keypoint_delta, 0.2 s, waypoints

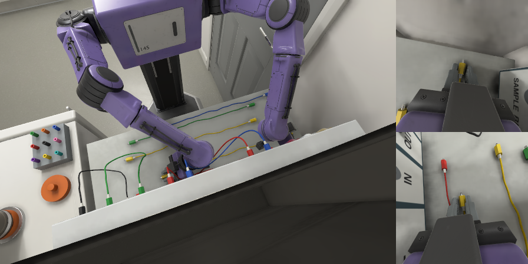R -116 758 120, -61 76 -21, -32 0 95, 19. L 372 758 289, 60 77 21, 33 0 -94, 22. Base. Camera 776, 0 93 37, 100 0 0

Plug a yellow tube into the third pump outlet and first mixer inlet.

R500500499497502511504501492 L500501500496500512505500487 B500500500
